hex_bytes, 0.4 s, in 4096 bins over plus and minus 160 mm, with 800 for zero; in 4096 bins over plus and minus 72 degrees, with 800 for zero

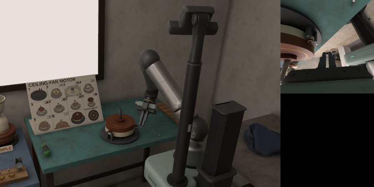R 63 842 1456, -25 73 -63, 91 -3 -40, 8. Camera 1748, 3 41 91, 100 -6 0

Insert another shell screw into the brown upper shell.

4AB49382A805B67865FFF
